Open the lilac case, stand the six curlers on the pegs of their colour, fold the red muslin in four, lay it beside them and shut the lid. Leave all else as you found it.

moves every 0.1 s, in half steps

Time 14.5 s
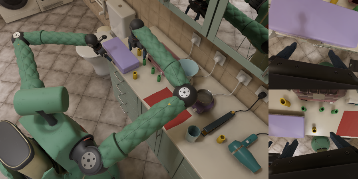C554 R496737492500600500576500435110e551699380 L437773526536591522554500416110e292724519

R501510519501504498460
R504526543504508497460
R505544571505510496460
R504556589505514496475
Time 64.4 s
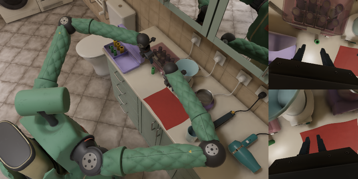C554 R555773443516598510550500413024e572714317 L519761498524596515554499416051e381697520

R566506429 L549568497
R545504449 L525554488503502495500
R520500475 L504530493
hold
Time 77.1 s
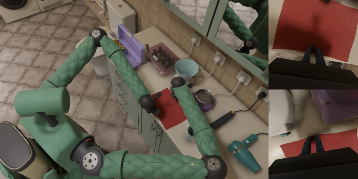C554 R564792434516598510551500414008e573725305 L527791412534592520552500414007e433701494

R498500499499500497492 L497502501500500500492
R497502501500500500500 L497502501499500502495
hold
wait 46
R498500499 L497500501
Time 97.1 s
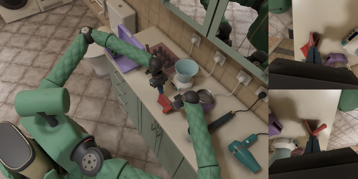C554 R549766412473588538419500442002e564731266 L534766434522593470581499558003e411711513

R465432552502502496500 L467432553502502496500e459486517
R452448572504504493500 L455450571504504493500e439496529
R441470584507506492500 L445472586505506491500e426508535
R436488590507506490500 L439488592507506492500
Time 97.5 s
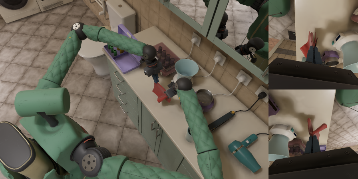C554 R540755427477588541417505444002e568722280 L525756449526592472583494556003e396708519

R436498588507504490500 L439498592507504492500
R437498591507504490500e514464601 L441498593507504492500
R437498591507502492500e509462605 L442498591507502492500
R436498593507500490500e506464612 L438496594507500490500
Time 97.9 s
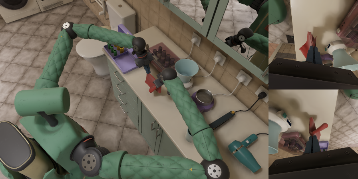C554 R527755446484588545417513446002e570714301 L513756469530592475584487553003e377712526

R436498593507500490500e500466614 L436496593506500489500
R437496591507502490500e496470614 L437498591505500491500
R439496592507500490500e490470615 L439498592507500492500
R440498590507500490500e485472617 L439498592507500492500
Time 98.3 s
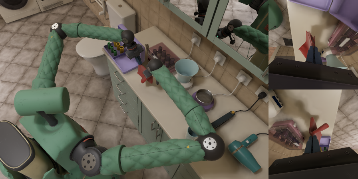C554 R514755467491586549418521447002e569705324 L499756489537591479582478553003e356716530

R439498592507500490500e479472618 L439498592507500490500
R440498590506500489500 L440496590507500490500
R443498590505500491500 L443498590505500491500e428528502
R448498588507500492500 L448500588505500491500
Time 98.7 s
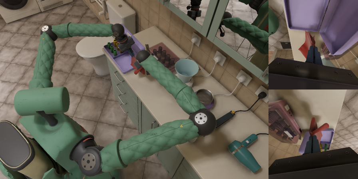C554 R501756487496585552420529448002e563699348 L486756510543588483580470551003e337722531

R455500583507500490500 L455500583507500492500
R463500578507500490500e466492593 L462500579507500492500
R466500575507502492500e464494588 L466500575507500492500
R466500575507500492500e462498587 L466502575507500492500
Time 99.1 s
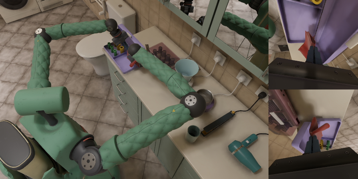C554 R492756505502583556421536450002e556695367 L477757528549586487579463550003e326726530

R468502567507500492500 L470502568506500494500
R476500553506500494500 L476500553504500493500
R488498526 L488498526
R497496505 L497496505
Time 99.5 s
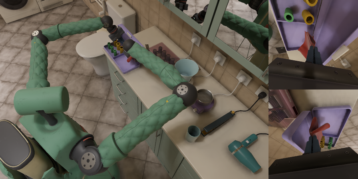C554 R486757517505581558423541450002e550695378 L472758540553584489577459549003e319730530

hold
hold
L499498497
hold
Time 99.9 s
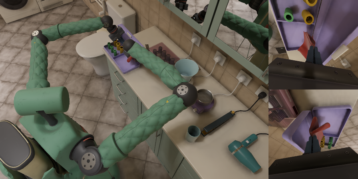C554 R486757517505581559423541451002e550695378 L472757540552584489577459549003e319730529

R500498496 L502498496
R503498495
hold
hold
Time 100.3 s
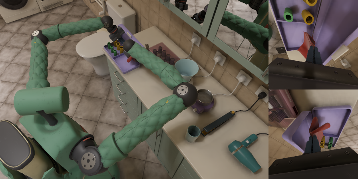C554 R487757517505581559423541451002e550695378 L472757540552584489577459549003e320730530

hold
hold
hold
hold
hold
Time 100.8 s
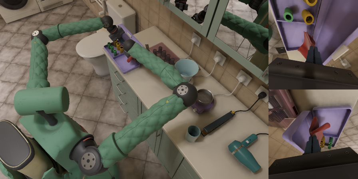C554 R487757517505581559423541451002e550695378 L472757540552584489577459549003e320730530

hold
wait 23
R480506482499500502500 L480506482499500502500e494504499
R458514468498500504500 L460514469498500504500e473506495
R442518460497500505500 L444518461497500505500e459512492
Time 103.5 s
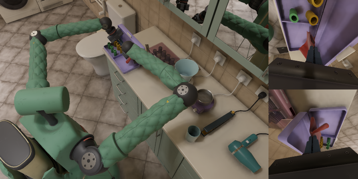C554 R483759514504581558423539450002e550695378 L468760537551585488577460549003e315730529

R439520458497500505500 L440520459496500507500e457514491
R447530463497500505500 L447528463496500507500e464516492
R463534471497500505500 L463534471497500505500
R495540493497500505500 L496540491498502504500
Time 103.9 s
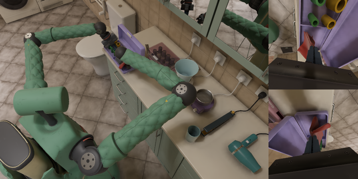C554 R471766507501583556421535450002e550696380 L457766529548587487579464550003e306732526

R526542512 L524542511498502504500
R539544521e508538515 L539544521
R539544521e506534514 L540542524
R536540522500500500500e506536514 L536538522
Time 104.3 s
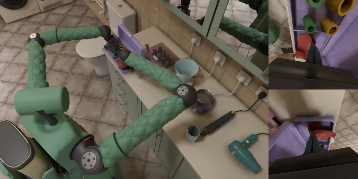C554 R478776511500583555421534449002e552702381 L464776534546587485580467550003e313735529

R537538520e508542515 L535538519500498500500
R535538519e509542514 L535538519
R534536516e507538513 L533536518
R529530513500502500500e501528514 L529528513
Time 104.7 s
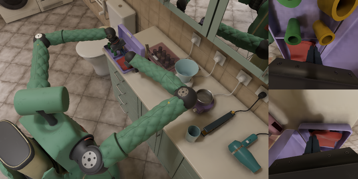C554 R486785516500584555421533449002e554709382 L472785538546587485580467551003e321738531

R521518511500502500514 L521520511500500500513
R509508505500500500500 L511508506
hold
L499496497
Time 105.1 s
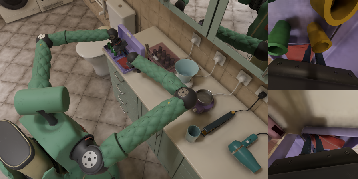C554 R488788517500584555420533449016e554710383 L474788540546587485580467551016e324739531

R500494496 L500492496
R499478497 L497474496
R496462495497500501500 L493450496e503482499
R486460488486502506500 L477424497
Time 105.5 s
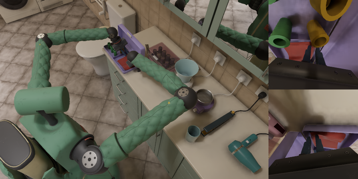C554 R488784517499584554420532449016e554708382 L474783540546587485580467551016e323737531

R477470479473504513500 L465412497502504501500
R470482475462504516500 L467410498508518502500
R469490474457504516540 L479414500515534506540
R471492478465502515540 L493420501520546509540e535466503
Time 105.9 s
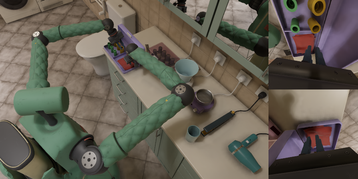C554 R482780513492595532416511446016e550707387 L467765540543589484586466538016e320731530

R482494483475502512540 L500424500523552508540e546466504
R492494489488502505540 L502426496523552508540e550468504
R497494494 L500426500525554509537e551468502
L499428502525554509500e554466502
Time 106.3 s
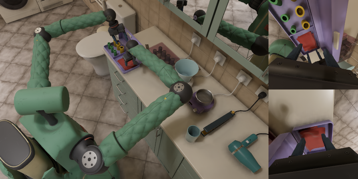C554 R480779511487597521415500447062e549707390 L467750541531594486595468496082e328723530

L501430503522550510500e552470501
R501498498500500500500 L504432505523550508500e555468500
R501498498 L510436507523552508500e551470498
L521452516523552508500
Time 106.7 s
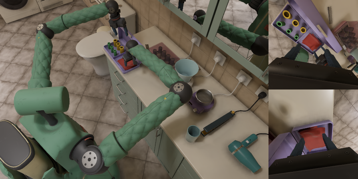C554 R480780511487597520416500446062e549707390 L468736543521597492587478456082e336715529

R499496497 L534468525525554509500
L545492531525550509500
L548504533523550508500
L536514526519540508500e555500500
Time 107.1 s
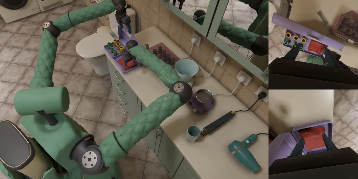C554 R480780511487597520416500446062e549707390 L477733550514599503564493423082e349712529

L521518516513526505500e534504500
L509508505508514502500
hold
hold
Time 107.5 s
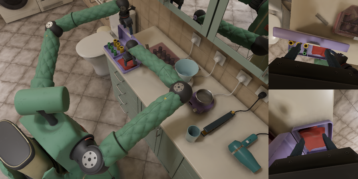C554 R480780511487597520416500446062e548707390 L480736552512599507553500415082e352711529

hold
hold
hold
R503510499
R504524502
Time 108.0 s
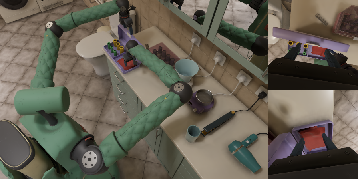C554 R480780511487597521415500447062e549708390 L480736552512599507553500415082e352711529

R505532503
R508532502
R506530501e499524515
R506524501
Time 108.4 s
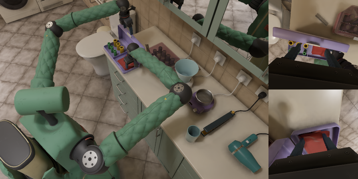C554 R482788512487597520415500447062e549711391 L480736552512599507553500415082e352711529

R503512499 L499496497
R501500498
R499478497
R500456496
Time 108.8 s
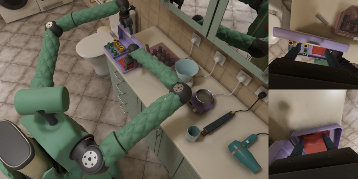C554 R482788512487597520416500446062e549711392 L480736552512599507553500415082e352711529

R500432487
R499418472
R499412447500494500500e510470465
R499420427500486500508e519472449
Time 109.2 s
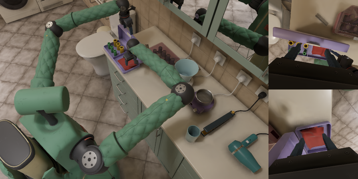C554 R482773506487597520416500445062e550704385 L480736552512599507553500415082e352711529

R499430413499482502500
R500436407501478503500
R502442403501478503500
R500444407499478502500
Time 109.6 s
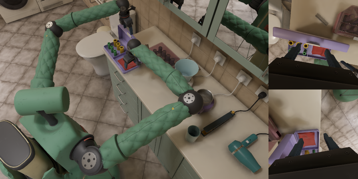C554 R482759487483597519425500433070e557700369 L480736552512599507553500415082e352712529

R498454424500482500500
R498470449500488500500e512500470
R500484475e506502489
R500494491e504508502
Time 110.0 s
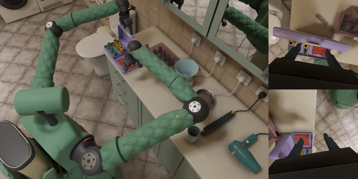C554 R482752476482597518432501427070e560698360 L480736552512599507553500415082e352712529

Re501510507
hold
R500496496 L500498496500500500496
L500516496
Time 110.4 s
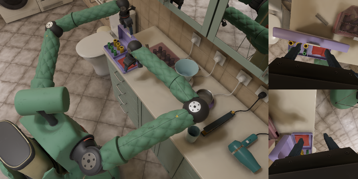C554 R482752476481597517432500427070e560698359 L480736552512599507553499415081e352712529

L502538496
L504544500
L504538500
L504522497e510512503
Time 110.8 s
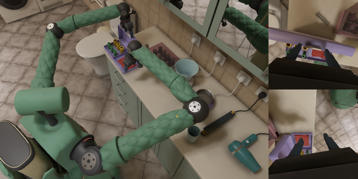C554 R482752476481597517432500427070e560698359 L481745552512599507553499415078e351716530

L500504496503500499500
hold
L499494497500500500474
hold
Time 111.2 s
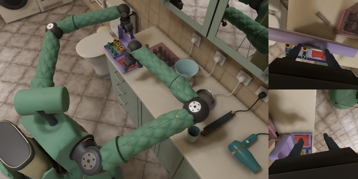C554 R482752476481597517432500427070e560698359 L480746552512599507553500415070e351716530

hold
hold
L497498496
L486498488501500498500
L470498479502500496490
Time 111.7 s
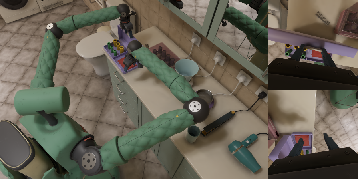C554 R482752476481597517432500427070e560698359 L479746552513599508553500415060e349716530

L457502470505500496500
L446506464506500494500
L444514461506500494500e439516499
L446520462506500494500
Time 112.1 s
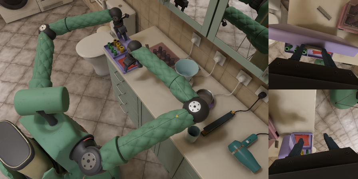C554 R482752476481597517432500427070e560698359 L469747545518598511553500415060e336719530

L447526463505500496500
L451532465503500495500
L454536466504500493500
L456542467504500493500
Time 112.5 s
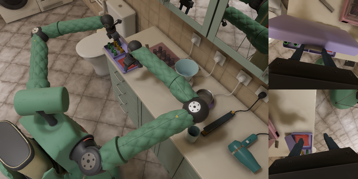C554 R482752476481597517432500427070e560698359 L458753538523596515553500415060e321724529

L460548469504500493500e451530494
L463552471504500493500e456526492
L468554476506500494500
L468558478506500494500
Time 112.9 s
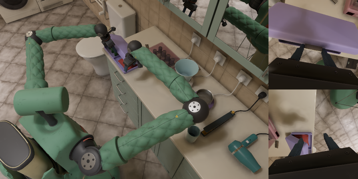C554 R482752476481597517432500427070e560698359 L450764533529594518553500415059e309729527

L474560481504500493500
L479562484503500495500
L486556488505500496500
L490548490503500495500e484518496
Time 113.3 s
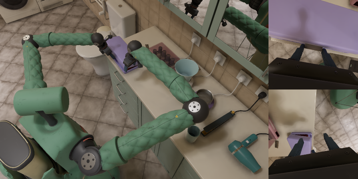C554 R482752476481597517432500427070e560698359 L445778530534592521553500415060e301736525

L493540492502500496500
L496532495501500498512
L497518496
hold
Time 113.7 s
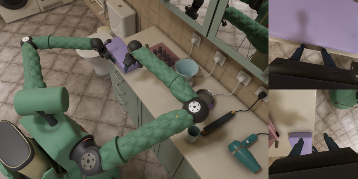C554 R482752476481597517432500427070e560698359 L445785529537590523553500415063e299738524

hold
L499494497
L493478492
L486456488502500501528
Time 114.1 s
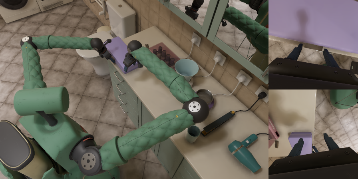C554 R482752476481597517432500427070e560698359 L444784529536591522553500415072e298738524

L484428487
L486406488500500500500
L491398491e507470499
L498400495e511464501
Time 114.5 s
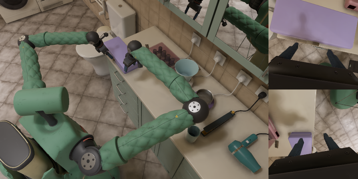C554 R482752476481597517432500427070e560698359 L441766527536590523553500415100e296733523

L501420498
L501442498
L499472497
hold
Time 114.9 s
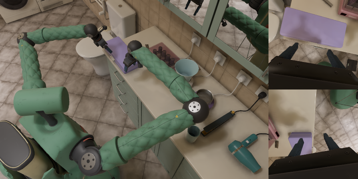C554 R482752476481597517432500427070e560698359 L441753527536591522553500415100e298729523

hold
hold
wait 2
L502496496
hold
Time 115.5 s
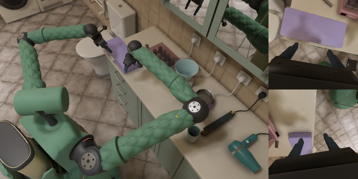C554 R482752476481597517432500427070e560698359 L441753527536591523553500415100e298728523

hold
hold
hold
hold
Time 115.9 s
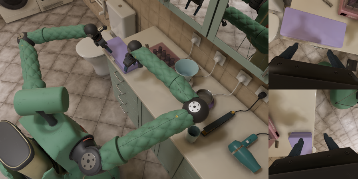C554 R482752476481597517432500427070e560698359 L441753527536591523553500415100e298728523

hold
hold
hold
hold
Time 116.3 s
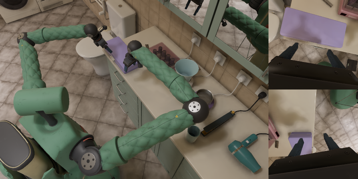C554 R482752476481597517432500427070e560698359 L441753527536591523553500415100e298728523

done
